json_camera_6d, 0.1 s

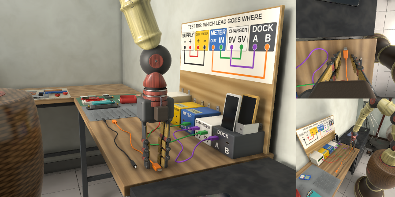R 19 173 685, 0 98 20, -92 8 -38, 34. Base. Camera 328, 0 -98 -20
{"arm": {"position": [0.019, 0.173, 0.685], "rotation": [0.386, 0.188, -0.903, -0.923, 0.080, -0.377], "gripper": 0.034}, "base": [0.000, 0.000, 0.000]}

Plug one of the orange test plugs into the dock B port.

{"arm": {"position": [0.018, 0.172, 0.685], "rotation": [0.386, 0.188, -0.903, -0.923, 0.080, -0.377], "gripper": 0.000}, "base": [0.000, 0.000, 0.000]}
